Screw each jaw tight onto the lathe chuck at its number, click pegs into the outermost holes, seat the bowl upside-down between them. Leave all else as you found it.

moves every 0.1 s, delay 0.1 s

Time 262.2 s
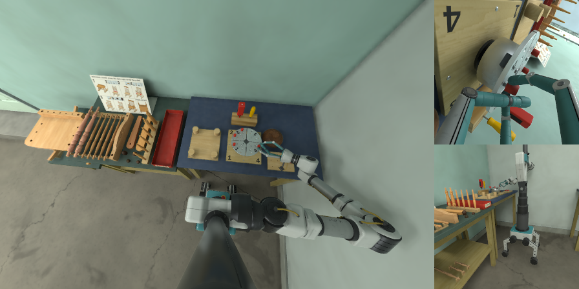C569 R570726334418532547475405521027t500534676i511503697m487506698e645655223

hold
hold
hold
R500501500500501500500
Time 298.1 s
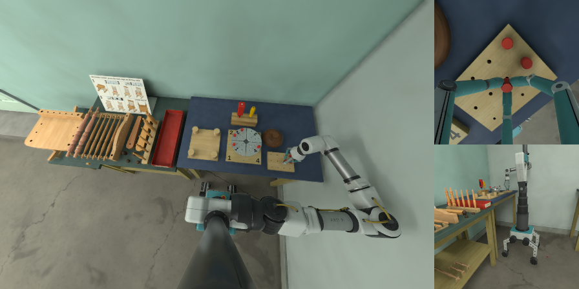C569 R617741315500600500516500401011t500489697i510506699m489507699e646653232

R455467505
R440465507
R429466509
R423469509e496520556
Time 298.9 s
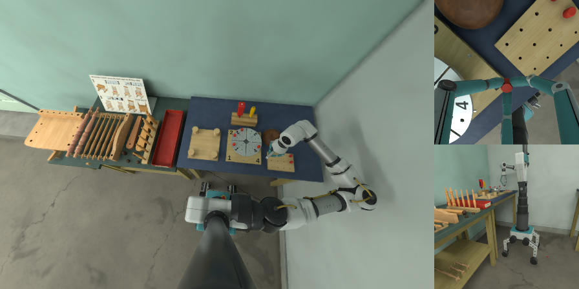C569 R581723320500600500516500401011t500489697i510506699m489507698e643662259

R417484510e464510582
R419488509e461498577
R427493508e462487566
R439500506e467487551
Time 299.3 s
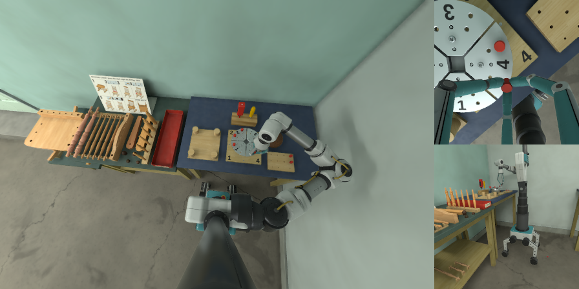C569 R556718323500600500516500401011t500489697i510506699m489507698e632667286

R457506503e477493532
R474509502
R488507500
R495504499
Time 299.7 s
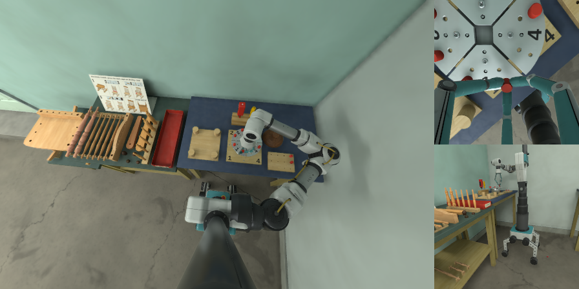C569 R541718324501600500516499401011t500489697i510506699m489507698e623663300

hold
hold
hold
hold
hold
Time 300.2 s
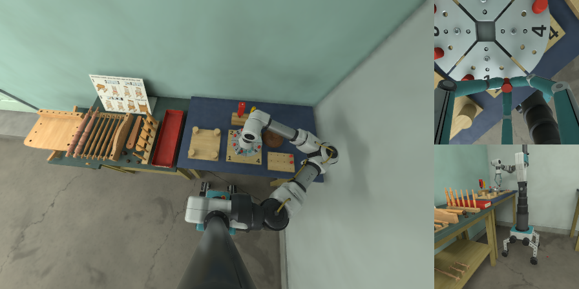C569 R540720324500600500516500401011t500489697i510506699m489507698e623664301

R499499500
R500500500
hold
Ri453474470m546470469
R499499499
hold
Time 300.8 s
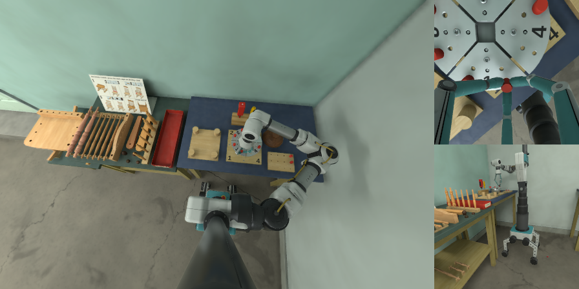C569 R540720325500600500516500401011t500489697i509506699m489507698e623664300

hold
R499501500498500500500t500531486i457475473m542473473
R499503501496500500500t500528488i460477476m540475476
R499505501t500526489i462478478m538476478
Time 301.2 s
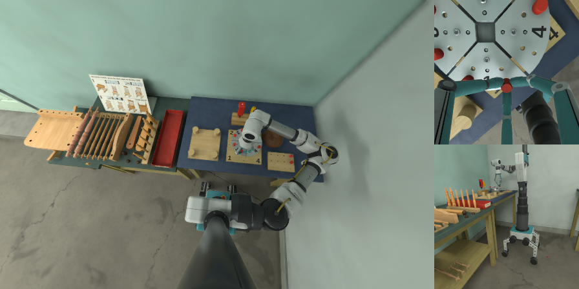C569 R540720325500600499516499401011t500489698i509506699m489507698e623664300

R498506500t500525489i463479479m536477479
R498506499t500524490i464480480m535477480
R498507498i465480481m534478481
R499508499t500523491i466481481
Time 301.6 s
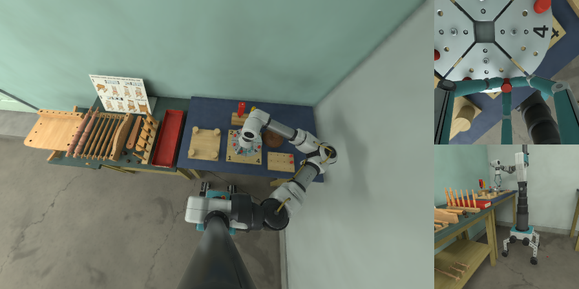C569 R540722325500600496516496401011t500488698i509506699m489507699e622665301

R499509499
R499511499
R499512499i467481483m533479482
hold
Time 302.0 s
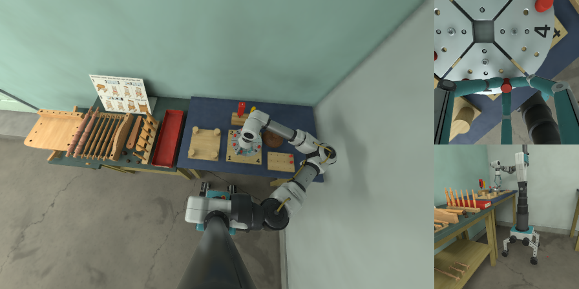C569 R540724325500600496516496401011t500488698i509506698m489507698e622666301

Rt500524490i468481483m533481483
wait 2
R499505499t500512496i483490493m517490493
R499502499t500500501i500499500m500499500
R499500499t500499500i501500500m499500500
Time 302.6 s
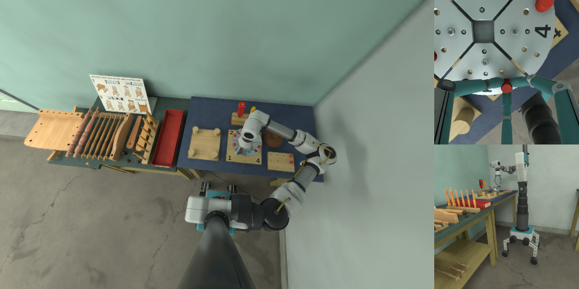C569 R540724326500600496516496401012t500488697i510507698m488507698e623667301

R499498499t500498500i501500500m499500500
R499491499t500498500i501501500m499500500
R498484499500499500500t500498500i502501500m499501500
R496478503500496500500t500493501i507504500m494503500
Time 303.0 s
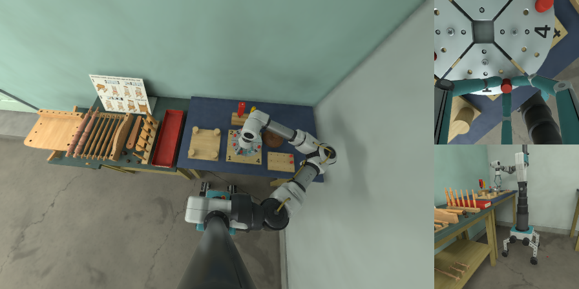C569 R540723325500600496516496401017t500485698i512508699m486508699e622666300

R493476508500491500500t500493501i507504500
R488479518500482500500t500494501i506503500e491480513
R483482528501474501500i503501501m498501501e484478518
R478488537501466501500e479482522
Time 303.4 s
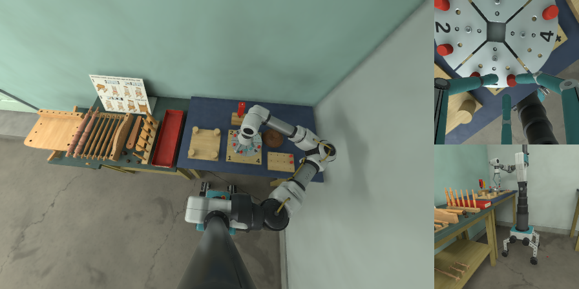C569 R538717328500600496527496404032t500478699i519512699m481511699e620663303

R474493542501461501500
R472499545501457501500
R472502547502456502500
R472505547502456502500
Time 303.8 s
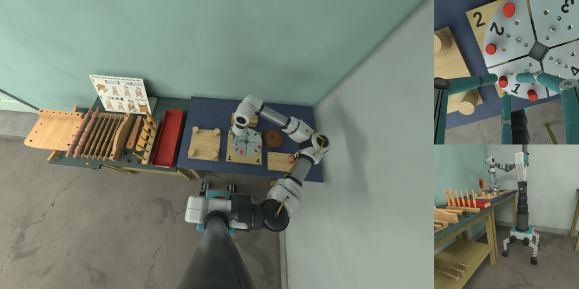C569 R530715342500600496564497423034t500477699i520512700m480512700e612659311

R473507547502456502500
R473509546502456501500
R473511546502456501500
R473513545502456501500
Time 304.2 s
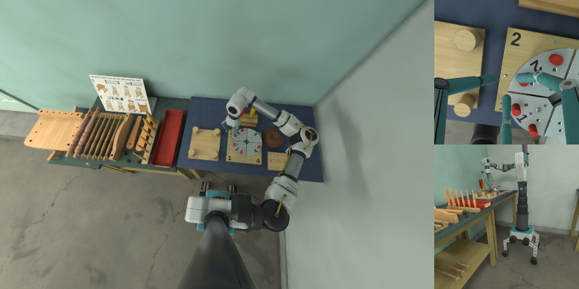C569 R522718357500600497592499461034t500477699i520512700m480512700e602659319

R473515545502456501500
R473518545502457500500
R474520543502459500500
R477522537502464500500
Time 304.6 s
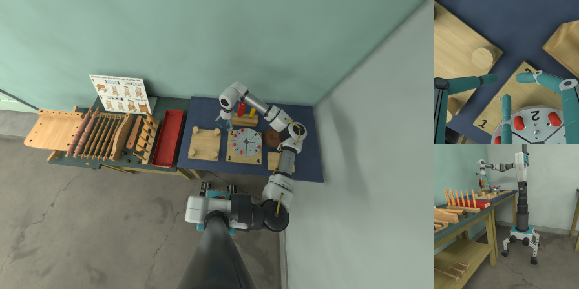C569 R514723371500600498600500507034t500477699i520512700m480512700e591660325

R481523530502470500500
R488522520501479500500
R492518512501488500500
R496511505501494500500
